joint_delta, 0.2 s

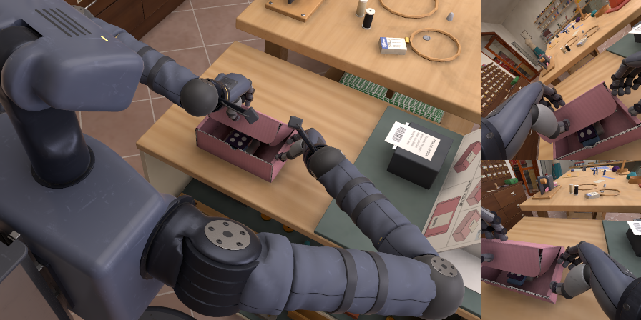R joints 62 57 -85 111 44 -33 90, 531 -118 882, -1 65 -76, 100 -6 -6, 39, tips 16 20 125, 21 74 125, 4 74 125, -13 75 122, -27 77 109. L joints 82 21 -96 114 28 -93 98, 530 8 953, 26 2 -96, -96 -4 -26, 30, tips 14 -24 124, 21 -68 125, 4 -72 125, -12 -67 122, -27 -69 109. Torso joints 686. Base. Camera -186 -395 1800, 54 30 -78, 52 -86 3

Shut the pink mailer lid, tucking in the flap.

R495496500496491500503501t496499500i500501500r500501500l500500500 L469487434535354459565497t501497500i500500500m500499500r500501500l500500500 B500500500
